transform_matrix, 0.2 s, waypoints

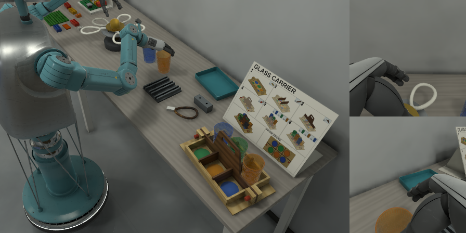R 665 -50 136, 54 29 -79, 49 -87 1, 96, tips 16 -9 124, 21 103 125, 4 103 125. L 600 299 231, 22 -60 -77, -94 -34 0, 91, tips 15 6 124, 21 -99 126, 4 -100 125. Base. Camera -185 -1230 1086, 44 56 -70, 79 -61 1
right matrix: 0.686 0.491 0.536 0.665 0.395 -0.871 0.293 -0.050 0.611 0.011 -0.792 0.136; gripper: 0.096; thumb: 0.016 -0.009 0.124; index: 0.021 0.103 0.125; middle: 0.004 0.103 0.125
left matrix: 0.262 -0.939 0.222 0.600 -0.721 -0.343 -0.602 0.299 0.642 -0.002 -0.767 0.231; gripper: 0.091; thumb: 0.015 0.006 0.124; index: 0.021 -0.099 0.126; middle: 0.004 -0.100 0.125
base: 0.000 0.000 0.000

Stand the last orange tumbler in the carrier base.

right matrix: 0.686 0.491 0.536 0.669 0.395 -0.871 0.293 -0.046 0.611 0.010 -0.792 0.120
left matrix: 0.262 -0.939 0.222 0.600 -0.721 -0.343 -0.602 0.299 0.641 -0.002 -0.767 0.231; gripper: 0.090
